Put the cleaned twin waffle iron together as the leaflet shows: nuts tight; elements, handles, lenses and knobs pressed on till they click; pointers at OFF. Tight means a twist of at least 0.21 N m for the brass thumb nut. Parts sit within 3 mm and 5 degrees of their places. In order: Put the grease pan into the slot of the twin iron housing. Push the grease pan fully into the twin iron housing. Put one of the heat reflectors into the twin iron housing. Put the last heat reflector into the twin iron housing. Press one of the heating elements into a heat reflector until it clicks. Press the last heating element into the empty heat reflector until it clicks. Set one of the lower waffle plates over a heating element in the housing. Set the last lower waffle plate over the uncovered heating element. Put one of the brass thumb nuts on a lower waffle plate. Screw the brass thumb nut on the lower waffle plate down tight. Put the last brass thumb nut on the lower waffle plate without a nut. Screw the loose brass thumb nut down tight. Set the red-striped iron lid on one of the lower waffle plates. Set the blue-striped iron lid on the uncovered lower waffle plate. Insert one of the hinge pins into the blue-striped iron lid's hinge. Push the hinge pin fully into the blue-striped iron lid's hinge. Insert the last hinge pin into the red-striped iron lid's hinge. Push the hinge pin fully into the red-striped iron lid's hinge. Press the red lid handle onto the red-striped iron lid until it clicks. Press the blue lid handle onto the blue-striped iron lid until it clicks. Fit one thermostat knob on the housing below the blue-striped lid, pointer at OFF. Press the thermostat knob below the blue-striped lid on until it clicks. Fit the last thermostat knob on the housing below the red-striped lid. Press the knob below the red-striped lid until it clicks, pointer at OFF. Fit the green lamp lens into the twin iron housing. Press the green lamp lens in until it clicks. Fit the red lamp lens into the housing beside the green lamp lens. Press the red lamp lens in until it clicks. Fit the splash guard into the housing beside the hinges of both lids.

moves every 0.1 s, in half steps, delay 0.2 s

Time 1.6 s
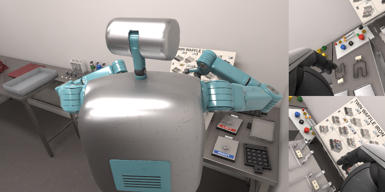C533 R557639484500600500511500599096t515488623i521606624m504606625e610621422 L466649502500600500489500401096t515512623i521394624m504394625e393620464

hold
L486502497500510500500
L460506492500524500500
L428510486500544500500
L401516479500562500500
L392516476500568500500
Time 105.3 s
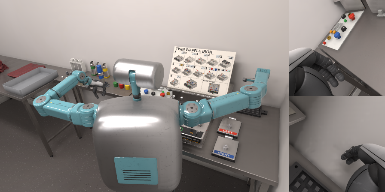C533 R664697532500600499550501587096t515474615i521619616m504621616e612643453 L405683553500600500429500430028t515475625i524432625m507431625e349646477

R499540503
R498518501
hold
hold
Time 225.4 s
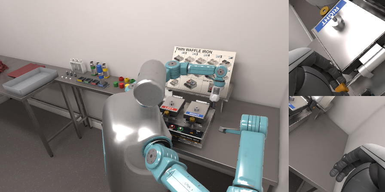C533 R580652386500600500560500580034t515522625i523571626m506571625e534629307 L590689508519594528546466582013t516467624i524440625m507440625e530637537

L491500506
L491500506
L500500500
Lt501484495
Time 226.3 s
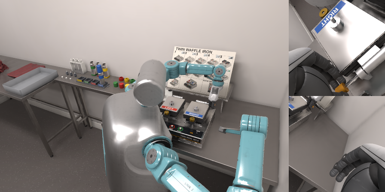C533 R580652386500600500560500580034t515522625i523571626m506571625e534629307 L590689509519594528546466582013t515467624i523440625m507440625e529637538

Lt500497499i500502499m500502499
Lt500501500i500499500m500499500
Lt500501500i500498500m500499500
Lt500501500m500498500
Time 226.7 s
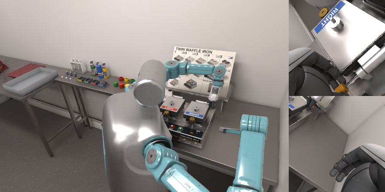C533 R580652386500600500560500580034t515522625i523571626m506571625e534629307 L590689509519594528546466582015t515469625i523439625m506439626e529637538

Lt500502500i500497500m500497500
Lt500504500i500495500m500495500
Li500495500m500496500
Li501495500
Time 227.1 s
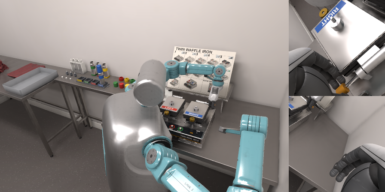C533 R580652386500600500560500580034t515522625i523571626m506571625e534629307 L590689509519594528546466582020t515471625i523437625m506436626e529637538

Li501496500
hold
L504500499i501498500
L507500495
L509500494i501499500
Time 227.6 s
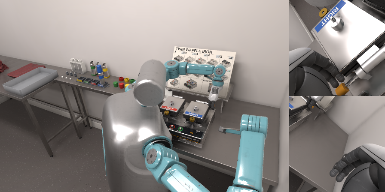C533 R580652386500600500560500580034t515522625i523571626m506571625e534629307 L590689509519594528546466582025t515473625i523432625m506433626e530637538

L510500494i500501500
L510500494i500502500
L510500494
L511500496
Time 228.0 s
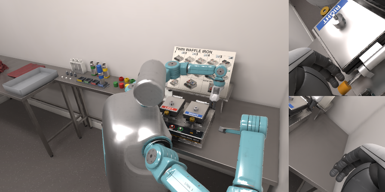C533 R580652386500600500560500580034t515522625i523571626m506571625e534629307 L592689508519594528546466582026t515473625i524432625m506433626e531637536

L510500494
L509500496
L510500498498500501500
L510500503493500505500
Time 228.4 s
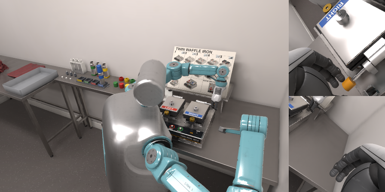C533 R580652386500600500560500580034t515522625i523571626m506571625e534629307 L594689506519594528546466582025t515473625i524433625m506433626e533638533

L510498504491502506500
L510498509490500506500
L508498510490500506500
L507498512490500508500
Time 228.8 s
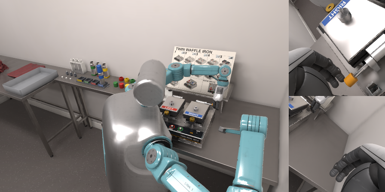C533 R580652386500600500560500580034t515522625i523571626m506571625e534629307 L596688507516596523547472583025t515473625i524433625m506433626e536639530

L507498512490500508500
L506498510490500506500
L504500509490500506500
L497500510
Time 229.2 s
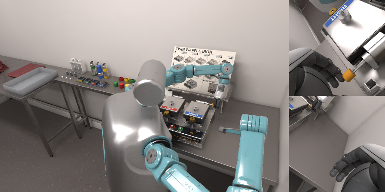C533 R580652386500600500560500580034t515522625i523571626m506571625e534629307 L597688509511598515549481585025t515473625i524433625m506433626e539640525

L492500507
L490500508
L490500506
L490500506i500501500
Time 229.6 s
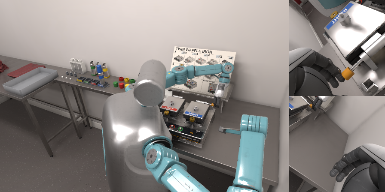C533 R580652386500600500560500580034t515522625i523571626m506571625e534629307 L596688511508599512549486586025t515473625i524433625m506433626e538641526

L490500506
L490500506
L490500506
L490500506
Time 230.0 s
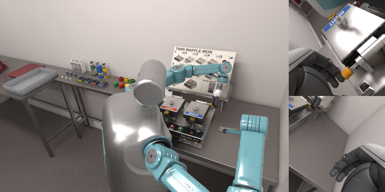C533 R580652386500600500560500580034t515522625i523571626m506571625e534629307 L594688512509599512549485586025t515473625i524434625m506433626e536641529

L490500506
L491500504
L491500506
L490500506
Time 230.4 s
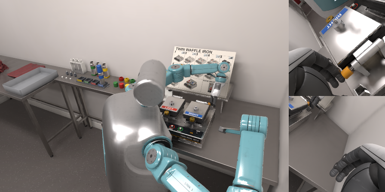C533 R580652386500600500560500580034t515522625i523571626m506571625e534629307 L592688513509599512549485586025t515473625i524434625m506433626e534641533

L491500506
L495500504i499499501
hold
hold
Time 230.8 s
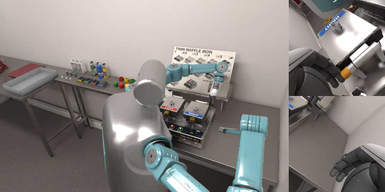C533 R580652386500600500560500580034t515522625i523571626m506571625e534629307 L590688514509599512549485586025t515473625i524434625m506433626e533641535

L498500501i501500500
L500500500
L505500496
L509496494
L507480495i501500499
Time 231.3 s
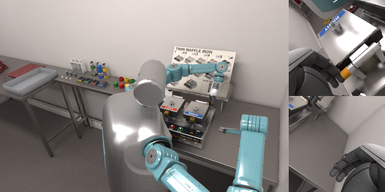C533 R580652386500600500560500580034t515522625i523571626m506571625e534629307 L591688514508599512549485586025t515473625i524434626m506433626e533641534

L503464501500496500500
L500452517498482501500i500499500e493472505
L499448535496464501500e481470518
L499450552496444501500
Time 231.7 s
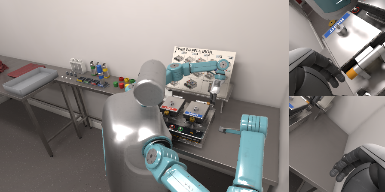C533 R580652386500600500560500580034t515522625i523571626m506571625e534629307 L591681515507599512544486589025t515473625i524434625m506433626e533638533

L497460564494430502500
L497468564494430500500
L499476556494440500500
L498484538496460500500
